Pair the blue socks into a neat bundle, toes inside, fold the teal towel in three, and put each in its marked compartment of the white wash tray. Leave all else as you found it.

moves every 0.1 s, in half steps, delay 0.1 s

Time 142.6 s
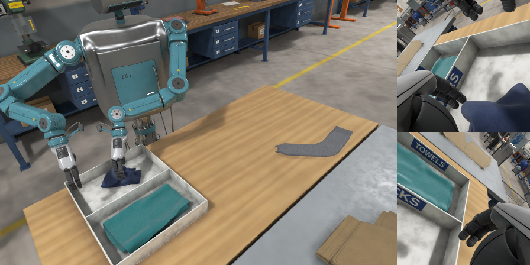C535 R372666427500600500541500409059t515510625i521584626m504584625e299608486 L404680455500600500490500600077t515498626i521407626m504405625e465625516

L510482500500534500500t500504499i500498499m500502500
L512492499500536500500t500500499i500502499m500503500
L512498499502538500500t500502499i500501499
L510498500502538500500t500498499i500503500m500504500
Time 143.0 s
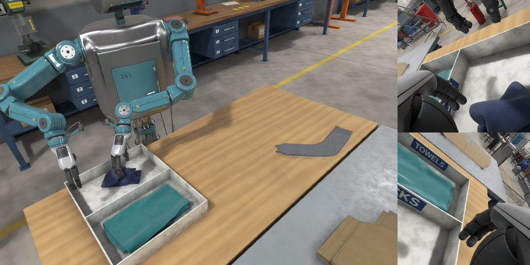C535 R372666427500600500541500409059t515510625i521584626m504584625e299608486 L407677454500600500515500599075t515498625i521409625m504408625e474623515

L510498500500538502500t500497500i500503500m500502500
L510500500500538502500t500488500i500509500m500505500e534480496
L510500500500538500500t500497500i500502500m500502500
L510498500500538500500t500492500i500505500m500504500
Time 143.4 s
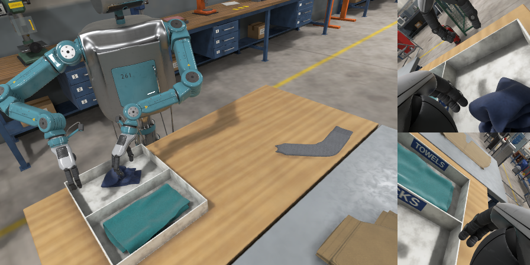C535 R372666427500600500541500409059t515510625i521584626m504584625e299608486 L409676454500600500542500591063t515491625i521415625m504412625e481620514

L512498499500538500500t500502500i500499500m500501500
L510498498500540500500t499500500i500501500m500502500
L510500500500540500500t500501500m500502500
L510498500500538500500t500498500i500502500m500503500
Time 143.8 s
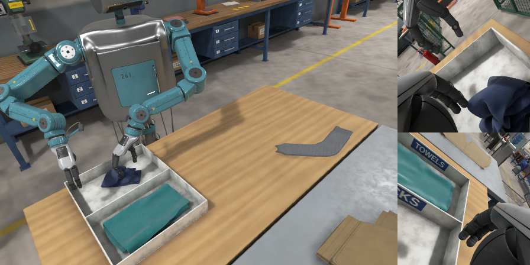C535 R372666427500600500541500409059t515510625i521584626m504584625e299608486 L411676454500600500566500575060t515490625i521416625m504415625e485615513

L510498500502538500500t500497500m500501500
L510498500500538500500t501490499i500507500m500503500
L510498500500538502500t500500499i500501500m500501500
L512498499500540502500t500492499i500506499m500505499
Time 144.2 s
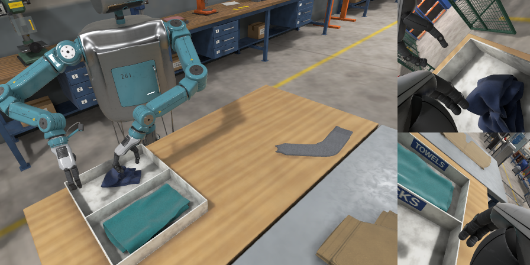C535 R372666427500600500541500409059t515510625i521584626m504584625e299608486 L413676454500600500584500554051t516485624i521420625m504417625e487612512

L510500500500540500500t499502500i501500500m500503500
L508500500500536500500
L504498501500524500500
hold
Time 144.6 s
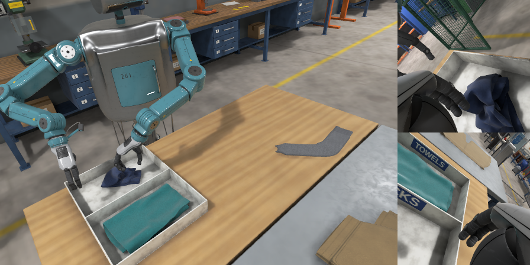C535 R372666427500600500541500409059t515510625i521584626m504584625e299608486 L415675454500600500596500530049t515485624i521421625m504421625e485613512

L500500500
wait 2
L507506502500502500500t500499500i500501500
L514512507500506502500t501491500i499506500m500503500
L519514510499508502500t500498500i500502500m500502500
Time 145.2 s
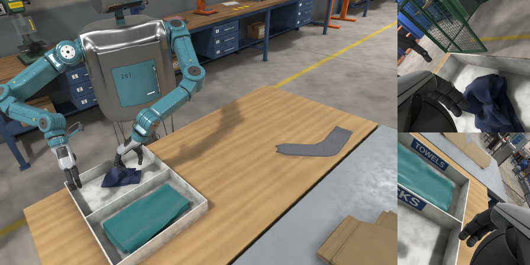C535 R372666427500600500541500409059t515510625i521584626m504584625e299608486 L416676454500600500596500527050t515486624i522421625m504421625e484613512

L519514510499508502500t500496500i500505500m500505500
L517514510499506504500t500497500i500505500m500505500
L516514508501506504500m500505500
L516514508500508502500t500497500i500505500m500505500
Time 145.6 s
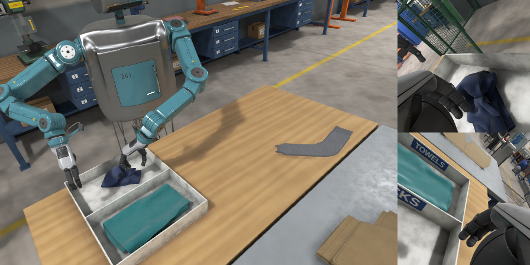C535 R372666427500600500541500409059t515510625i521584626m504584625e299608486 L419679456497600499598503522039t515480624i521427625m504426625e487616514

L516516508499508502500t500494500i500505500m500505500
L516516508499508504500t500492500i500505500m500505500
L516516508499506504500t500497500i500505500m500505500
L512526507500504502500t500497500i500505500m500505500
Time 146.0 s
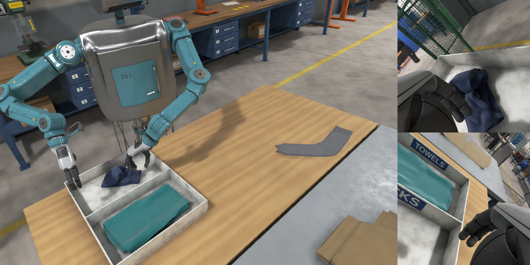C535 R372666427500600500541500409059t515510625i521584626m504584625e299608486 L423682458495600499599505516027t515474624i521433625m504432625e489618516

L510538506500504500500t500497500m500504500
L505544503m500503500
L500542500t500497500e480512501
L494526499i500499500m500500501
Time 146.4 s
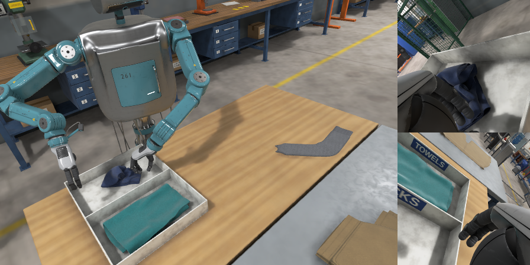C535 R372666427500600500541500409059t515510625i521584626m504584625e299608486 L425689459494600499599506513018t516471624i521438626m504437625e487622518

L489510498t499501500i500497500m500497500
L487502499500500500500t499505500i500494500m500495500
L485500497t500503500i500498500m500498500
L485500497t500506500i500494500m500494500
